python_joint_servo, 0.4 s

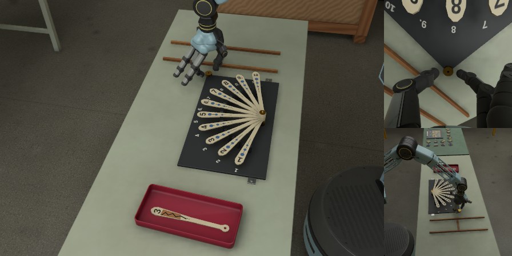R joints 31 46 7 89 -7 46 -49, 722 -331 31, -1 1 -100, 89 46 0, 40, tips 0 -33 176, 30 124 158, 0 30 178, -30 123 159. Torso joints 507. Camera 855 937 1008, -3 -70 -71, -100 8 -4
arm.servo_j([0.547, 0.804, 0.121, 1.561, -0.117, 0.795, -0.854])
arm.gripper.move(0.040)
arm.move_thumb(0.000, -0.033, 0.176)
arm.move_index(0.030, 0.124, 0.158)
arm.move_middle(0.000, 0.030, 0.178)
arm.move_ring(-0.030, 0.123, 0.159)
torso.move(0.507)

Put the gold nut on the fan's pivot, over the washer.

arm.servo_j([0.546, 0.812, 0.120, 1.560, -0.118, 0.786, -0.855])
arm.move_index(0.030, 0.125, 0.157)
arm.move_middle(0.000, 0.031, 0.179)
arm.move_ring(-0.030, 0.125, 0.157)
